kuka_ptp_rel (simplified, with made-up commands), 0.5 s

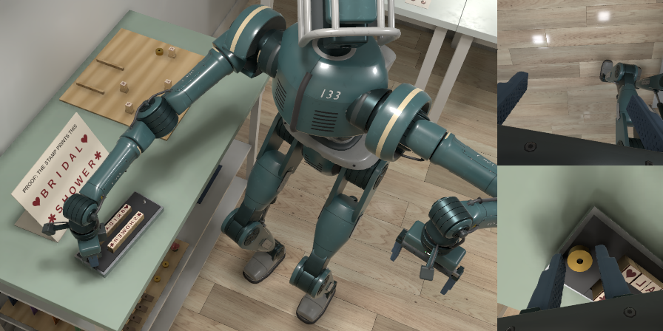R joints 67 14 -53 30 -128 85 43, 633 -250 41, 1 -1 -100, -54 -84 0, 34. L joints -42 84 68 120 100 -115 27, 296 433 302, 0 0 -100, 0 -100 0, 110. Torso joints 380. Base. Camera 1044 499 1456, -50 -35 -79, -63 78 5

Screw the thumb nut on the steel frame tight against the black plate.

R: PTP_REL {A1 0.47, A2 0.69, A3 -2.86, A4 0.41, A5 2.99, A6 -0.71, A7 -62.34}
